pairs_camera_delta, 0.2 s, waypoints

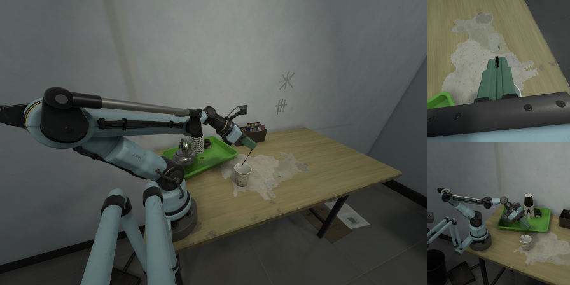R 148 8 582, 79 46 41, 16 48 -86, 3. Camera 1243, 0 -87 -49

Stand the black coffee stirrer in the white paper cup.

position x=+0 y=+12 z=+7 rotation rx=+0.0 ry=+0.0 rz=+0.1 grip=-3
